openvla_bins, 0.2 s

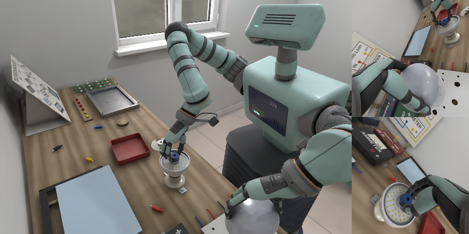R -4 122 670, 1 84 54, -80 33 -50, 19, tips 12 23 104, 18 56 105, 3 55 104. L 159 194 433, 0 84 54, 100 1 -2, 81, tips 13 13 102, 18 -89 104, 4 -89 106. Base. Camera 591, 0 -84 -54

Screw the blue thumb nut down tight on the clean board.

128 128 128 128 199 174 13 129 133 126 128 126 128 128 126 128 128 128 128 128 128 128 236 128 128 128 128 128 128 128 128 128 128 128 128
